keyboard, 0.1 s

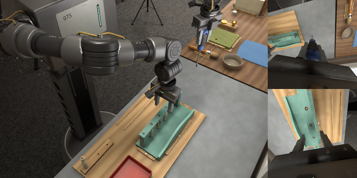R 106 766 603, -1 100 0, -79 0 62, 50. L 279 603 828, 0 100 0, 89 -1 46, 32. Base. Camera 925, -1 74 67, 100 2 0

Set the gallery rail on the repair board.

R> f3 L> x32
